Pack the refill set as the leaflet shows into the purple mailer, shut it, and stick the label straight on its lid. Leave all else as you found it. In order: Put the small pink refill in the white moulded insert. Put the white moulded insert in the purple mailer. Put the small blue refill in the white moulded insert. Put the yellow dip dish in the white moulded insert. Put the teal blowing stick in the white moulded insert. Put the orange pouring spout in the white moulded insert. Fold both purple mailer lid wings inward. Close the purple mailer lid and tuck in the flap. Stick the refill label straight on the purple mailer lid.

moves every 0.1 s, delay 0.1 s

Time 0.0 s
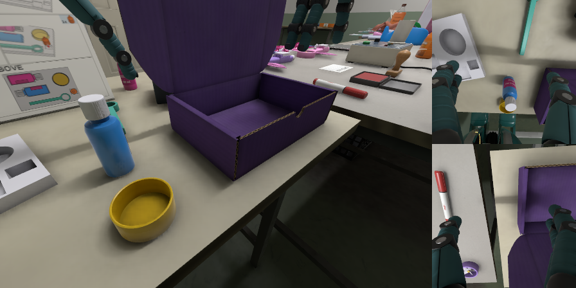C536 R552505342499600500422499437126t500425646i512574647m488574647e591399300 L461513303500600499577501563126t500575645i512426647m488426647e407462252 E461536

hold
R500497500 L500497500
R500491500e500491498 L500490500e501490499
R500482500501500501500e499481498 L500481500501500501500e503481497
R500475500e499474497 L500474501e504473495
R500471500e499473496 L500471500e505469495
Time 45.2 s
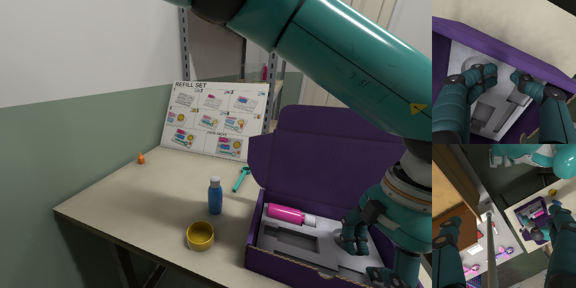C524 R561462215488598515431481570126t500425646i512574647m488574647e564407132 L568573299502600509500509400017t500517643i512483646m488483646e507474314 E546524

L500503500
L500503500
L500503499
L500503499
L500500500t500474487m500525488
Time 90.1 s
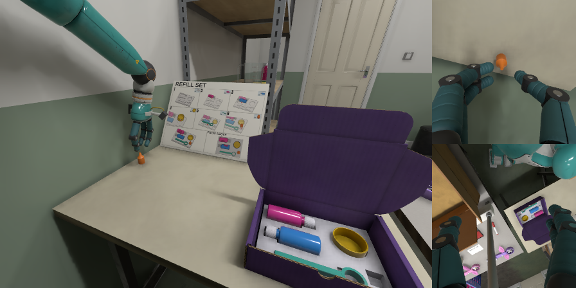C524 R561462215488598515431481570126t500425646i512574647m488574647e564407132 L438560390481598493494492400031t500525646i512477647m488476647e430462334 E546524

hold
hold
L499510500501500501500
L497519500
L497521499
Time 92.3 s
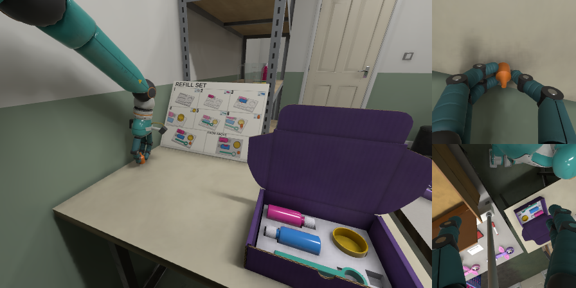C524 R561462215488598515431481570126t500425646i512574647m488574647e564407132 L436573390480598495494494400017t500518646i512484647m488485647e433472335 E546524

Lt500492498i500506498m500504498
hold
Lt500494498
hold
hold
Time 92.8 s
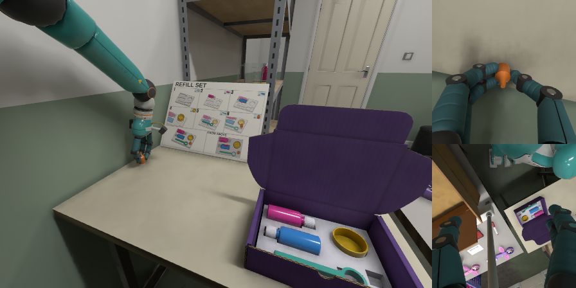C524 R561462215488598515431481570126t500425646i512574647m488574647e564407132 L436573390480598495494494400015t500516646i512484647m488485647e433472335 E546524

L502491498500501500500
L505482495
L515479486
L524480476
L530479468500501500500e493470495
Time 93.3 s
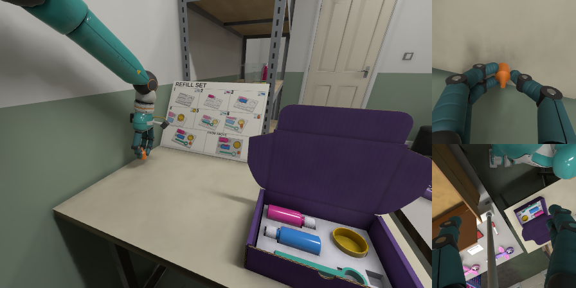C524 R561462215488598515431481570126t500425646i512574647m488574647e564407132 L441566386480598495493494400015t500516646i512484647m488485647e430465334 E546524

L531478463
L532478461499501500500
L531480461t500493497i500507497m500505498e490486494
L532479462499501500500t500492497
L532479462499501500500i500507498
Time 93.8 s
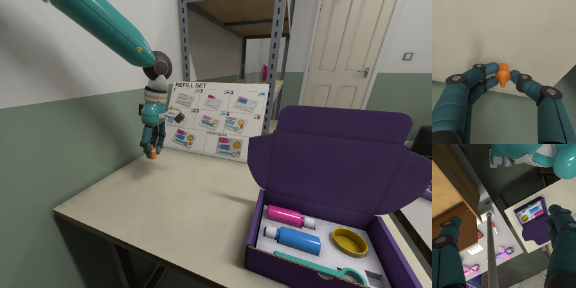C524 R561462215488598515431481570126t500425646i512574647m488574647e564407132 L458555366480598496491494401015t500516646i512484647m488485646e425452331 E546524

L533480462499501500500
L533481462499501500500t500493497
L535482463t500494498i500506498m500504499
L536483463499501500500
L537484464e523491504
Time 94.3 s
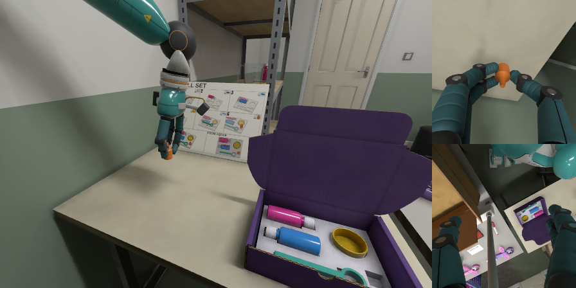C524 R561462215488598515431481570126t500425646i512574647m488574647e564407132 L477544346480598496489494401015t500516645i512484647m488485646e427447330 E546524

L537485464500501500500e528491504
L539486465500501500500e532491503
L541486467499501500500
L542489468499501500500
L542493468499501500500
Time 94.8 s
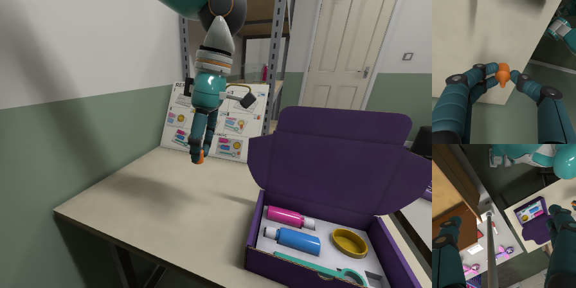C524 R561462215488598515431481570126t500425646i512574647m488574647e564407132 L498537327480598496487494401015t500516646i512484647m488485647e443443332 E546524

L544493470e544497498
L545495471500501500500e548497494
L546498472500502500500e549500492
L548499474e548503489
L548504475e547508488
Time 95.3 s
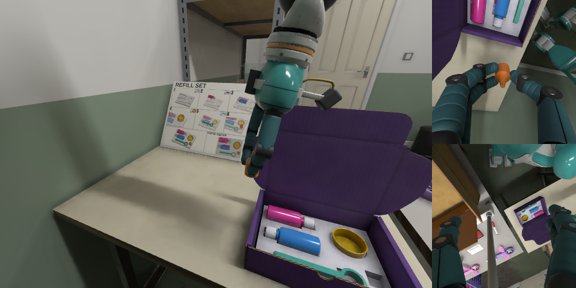C524 R561462215488598515431481570126t500425646i512574647m488574647e564407132 L520534313479598497485494401015t500516646i512484647m488485647e468442330 E546524

L549506477500501499500e546510484
L548511479e545515482
L548513481500501499500e544517479
L547519482500502499500t500493498i500507498
L546523484t500492497i500508497m500506498
